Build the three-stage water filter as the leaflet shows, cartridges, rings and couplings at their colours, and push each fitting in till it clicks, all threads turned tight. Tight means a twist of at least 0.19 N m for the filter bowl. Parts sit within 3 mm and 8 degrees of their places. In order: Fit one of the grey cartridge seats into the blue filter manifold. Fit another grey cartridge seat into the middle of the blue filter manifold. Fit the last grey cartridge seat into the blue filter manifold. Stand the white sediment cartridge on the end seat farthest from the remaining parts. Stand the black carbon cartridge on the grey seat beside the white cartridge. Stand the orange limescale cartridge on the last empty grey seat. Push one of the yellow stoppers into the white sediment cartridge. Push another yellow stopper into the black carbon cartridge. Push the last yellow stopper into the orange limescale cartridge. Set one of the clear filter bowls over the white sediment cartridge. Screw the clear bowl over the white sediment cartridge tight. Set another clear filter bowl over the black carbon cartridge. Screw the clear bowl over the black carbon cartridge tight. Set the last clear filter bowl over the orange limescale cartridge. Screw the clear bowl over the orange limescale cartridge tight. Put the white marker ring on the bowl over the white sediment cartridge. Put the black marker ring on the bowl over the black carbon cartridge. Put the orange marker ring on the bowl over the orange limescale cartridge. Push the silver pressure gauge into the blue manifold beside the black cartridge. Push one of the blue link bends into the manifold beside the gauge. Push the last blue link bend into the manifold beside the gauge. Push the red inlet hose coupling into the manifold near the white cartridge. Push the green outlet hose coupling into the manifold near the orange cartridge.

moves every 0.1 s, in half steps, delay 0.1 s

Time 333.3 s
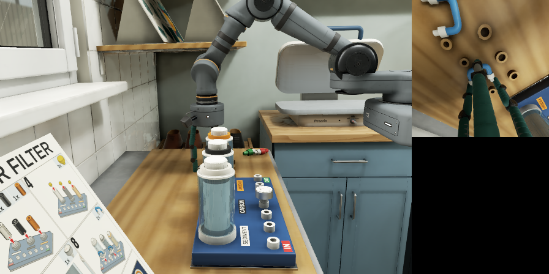C514 R500584497501600500600499500066e540466491

R440464466
R413484450
R413504450
R436516464
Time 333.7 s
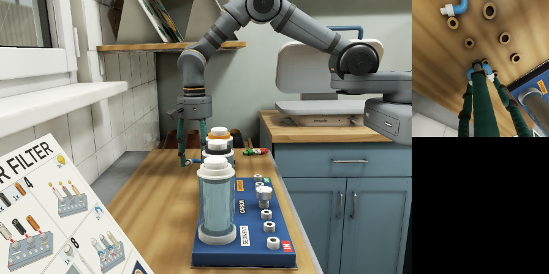C514 R488577490501600499600499500066e536470487

R466518483
R488516496
R497514499
R500510500
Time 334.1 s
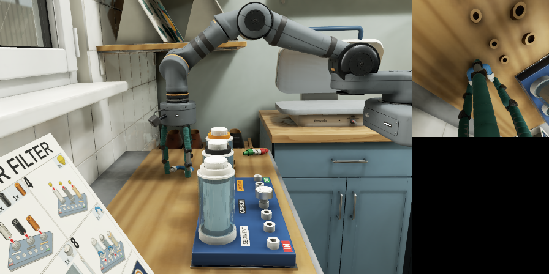C514 R480581485500600500600500500066e531479484

hold
hold
hold
R500502500
R500506500
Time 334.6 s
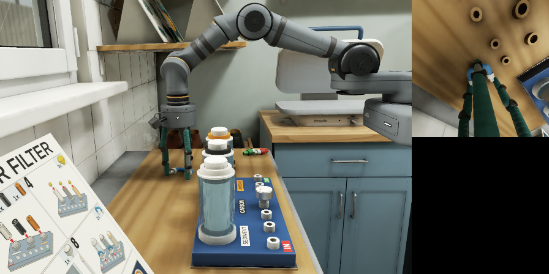C514 R480582485500600500600500500066e531480484

R500508500
R500508500
R500508500
R500506500
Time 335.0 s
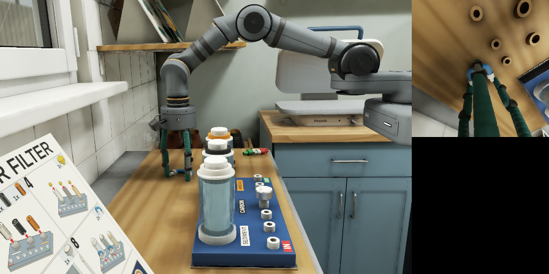C514 R480583485500600500600500500066e531481484

R500500500
hold
hold
hold
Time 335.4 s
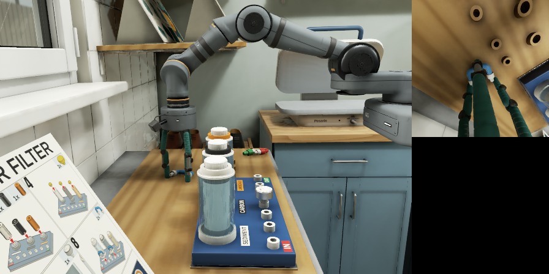C514 R480584485500600500600500500066e531481484

hold
hold
R500500500500500500530
hold
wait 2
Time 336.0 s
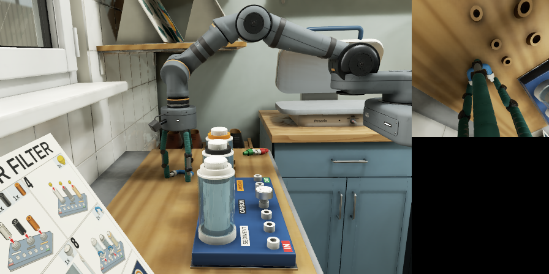C514 R480584485500600500600500500071e531481484

hold
hold
hold
hold
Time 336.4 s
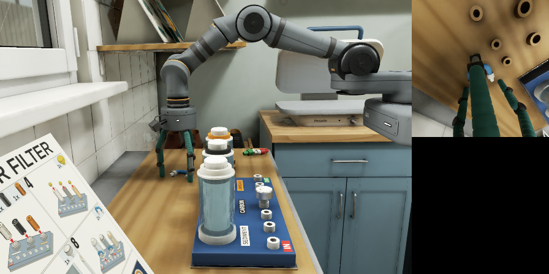C514 R480584485500600500600500500096e531481484

R500476500500496500500
R502454503500488500460
R505454509500468500460
R507470515500446500460
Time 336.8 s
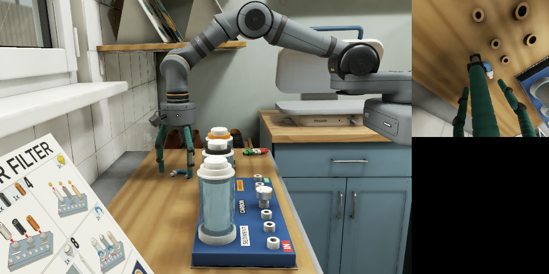C514 R480579486500600500600500504096e532478484

R506482517500436500460
R508486516502432499460
R509486515502430499500
R509486515500430500500
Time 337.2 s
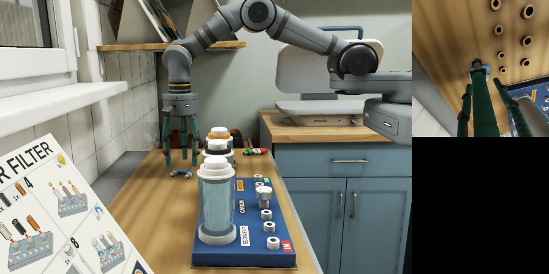C514 R481574489500600500588500547067e534474487

R509488518500430500500
R508490516500434500500
R505500511500450500500
R503514505500470500500
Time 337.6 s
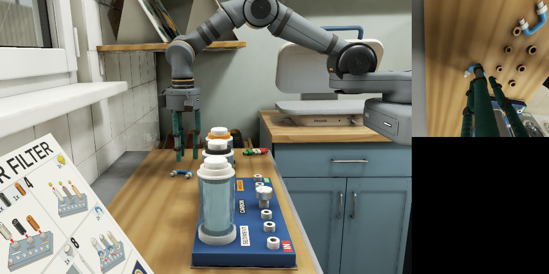C514 R483571492499600500553500585045e536471490

R502520503501486497500
R501518502
R500512500500500500500
hold
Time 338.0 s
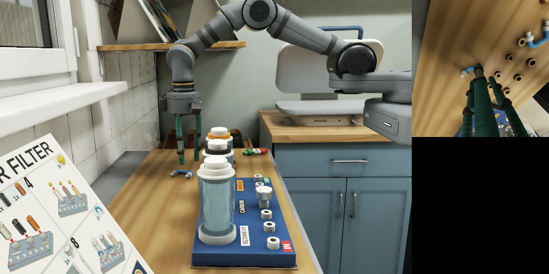C514 R483574493501600500540500592045e535473491

R500502500
hold
hold
hold
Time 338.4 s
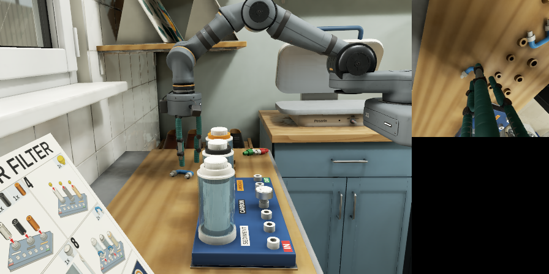C514 R483575493500600500540500592045e535473491

hold
R499520498
R496540498
R495544499498498501500
R495534499
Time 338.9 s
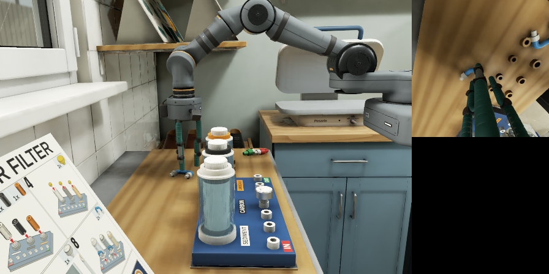C514 R483579493500600500540500591045e534476491

R498520501
R500506500
hold
R500504500500500500468
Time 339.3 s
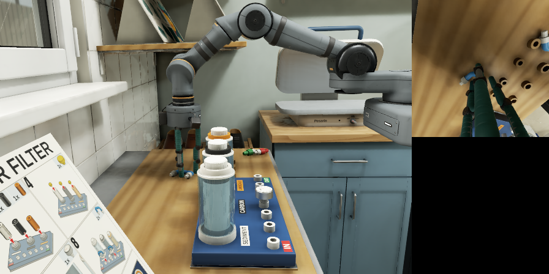C514 R483584493500600500540501592045e533479491

hold
hold
hold
hold
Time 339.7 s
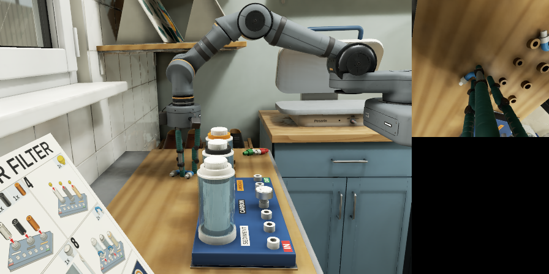C514 R483584493500600500540500592031e533479491

hold
hold
hold
hold
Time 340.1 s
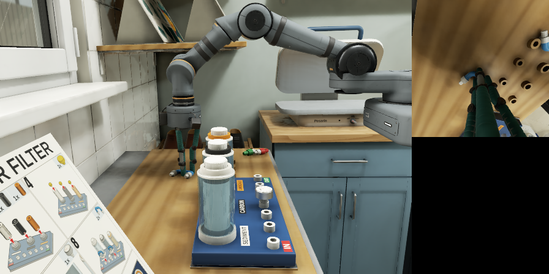C514 R483584493500600500540500592021e533479491

R497502499500500500490
hold
R500502500
R500502500
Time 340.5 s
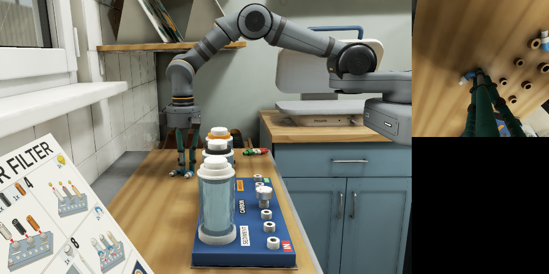C514 R483584493500600500540500592020e532479491

hold
hold
R502472496502498503500
R506440487509494506500
R516416465520482514500
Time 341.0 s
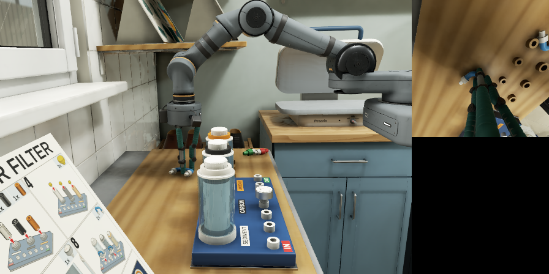C514 R483578492497600502538499593020e535473489

R524408443533470520500
R525408433543466525500
R524412432547466528500
R516422434551470530500
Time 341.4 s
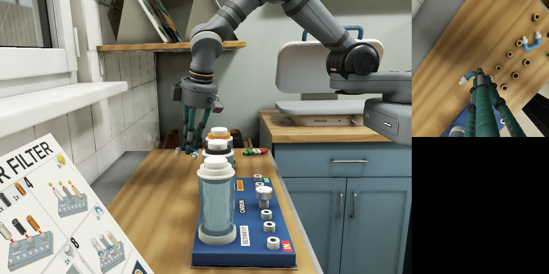C514 R487561481479595523520481596020e547457476

R507432435555472532500
R498432427559472535500
R491430419560472536500
R490428415559476532500
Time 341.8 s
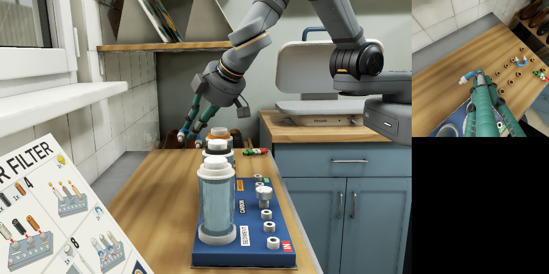C514 R489546466450572548507448585020e560450455

R499428409554478528500
R527438409545480517500
R557448414535482507500
R577454418528486499500
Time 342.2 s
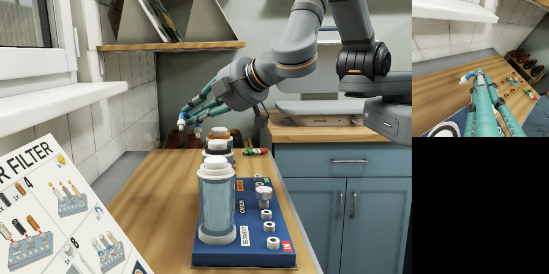C514 R492532448432544559505422563020e565454434

R582462420526486496500
R580484421528480497500
R575510424533472501500
R566540424539464507500
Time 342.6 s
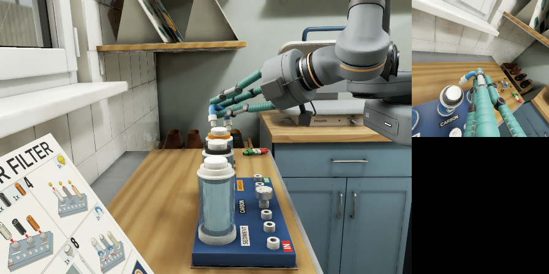C514 R509527431424533556495411546019e579452421

R556566426540458511500
R543582429537454515500
R536588429532454518500
R540586427531458521500
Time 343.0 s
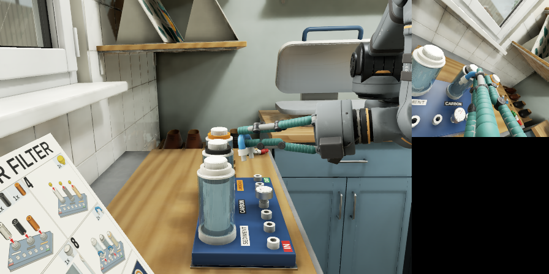C514 R521543413405508531496401514019e592479392

R545580428530462522500
R538570444523470519500
R526556466514480512500
R511540484508488505500
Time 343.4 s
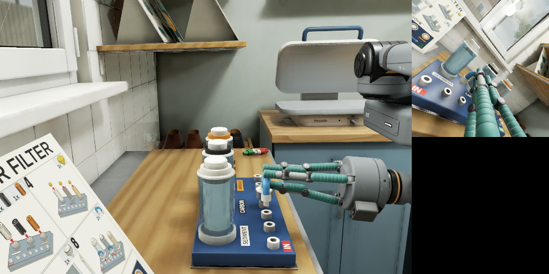C514 R529557401401491511509400498019e601504383

R503526493
R499514498
R500508500
hold
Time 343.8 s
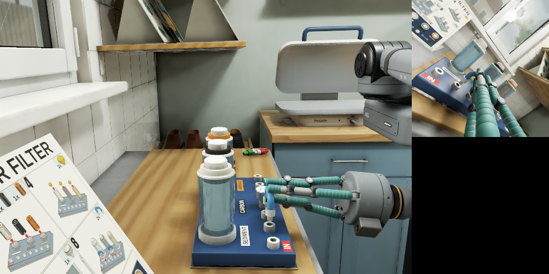C514 R530562399401489507510401496019e603513383

hold
R498500501
hold
hold
hold
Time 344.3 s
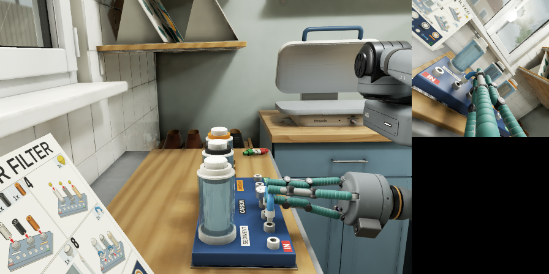C514 R530563400401490507510401496019e603513383

hold
R498500497
R497502495501500497500
R496504498
R500506500
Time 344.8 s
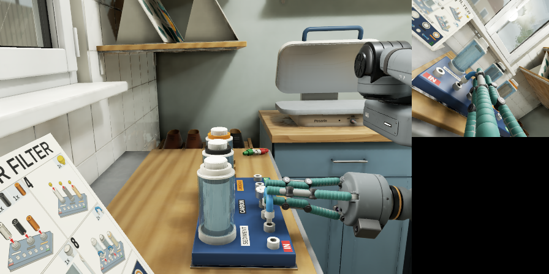C514 R529563399401491507509400496019e602512383

R500508500
R500510500
R500508500
R500510500
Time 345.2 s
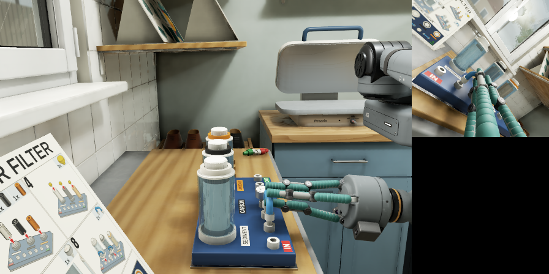C514 R530564399401490507510401496020e602514383

hold
hold
hold
R499508498
R499512498
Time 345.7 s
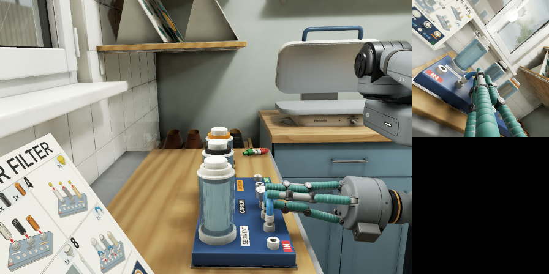C514 R530565399401490507510401496019e602515383

R500512500
R499516498
R499518498
R497520499
